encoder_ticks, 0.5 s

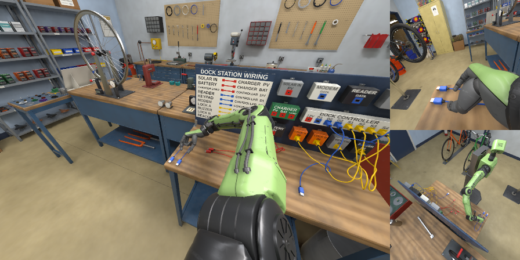R joints -39 93 65 61 127, 402 -498 43, 0 74 -67, 100 1 0, 16, tips 15 25 124, 15 68 125, 7 43 74, -10 40 66. Torso joints 655. Base. Head -60 36. Camera 94 -76 547, 41 -70 -58, -86 -50 0
1599,3105,2793,2747,3493,16,15,25,124,15,68,125,7,43,74,-10,40,66,655,0,0,2048,1367,2452

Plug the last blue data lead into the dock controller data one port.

1580,3101,2905,2674,3468,16,15,25,124,14,68,125,6,43,74,-10,40,66,655,0,0,2048,1368,2452
